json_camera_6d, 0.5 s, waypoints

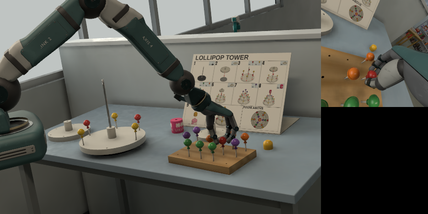R 193 101 1544, 13 96 26, 95 -19 25, 19, tips 15 29 125, 22 63 125, 4 64 125. Base. Camera 598, -13 -96 -26
{"arm": {"position": [0.193, 0.101, 1.544], "rotation": [-0.292, -0.211, 0.933, 0.948, -0.192, 0.253], "gripper": 0.019, "thumb": [0.015, 0.029, 0.125], "index": [0.022, 0.063, 0.125], "middle": [0.004, 0.064, 0.125]}, "base": [0.000, 0.000, 0.000]}

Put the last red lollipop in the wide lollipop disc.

{"arm": {"position": [0.192, 0.096, 1.543], "rotation": [-0.294, -0.213, 0.932, 0.948, -0.193, 0.254], "gripper": 0.003, "thumb": [0.015, 0.036, 0.123], "index": [0.021, 0.059, 0.124], "middle": [0.004, 0.063, 0.124]}, "base": [0.000, 0.000, 0.000]}
